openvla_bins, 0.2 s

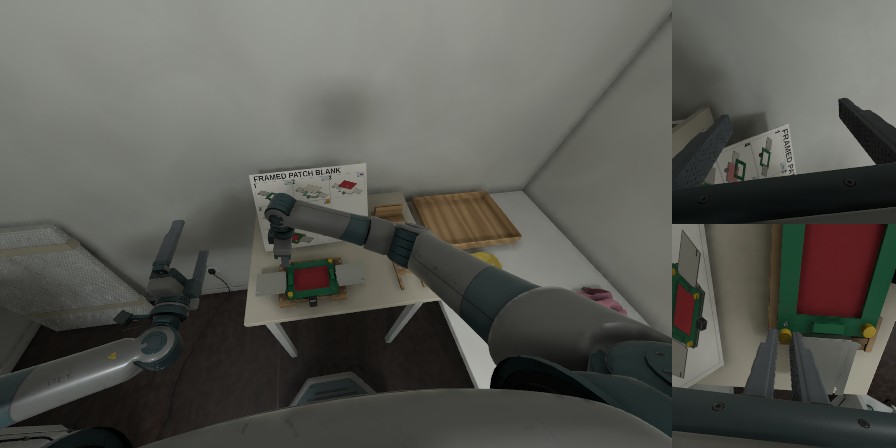R -173 128 794, -12 64 76, 6 77 -63, 15. L -387 46 614, -15 -77 63, 0 -63 -78, 128. Base. Head -8 51. Camera 858, 0 -63 -78

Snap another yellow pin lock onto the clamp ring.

128 129 128 128 124 123 0 128 128 128 128 128 128 255 128 128 128 128 128
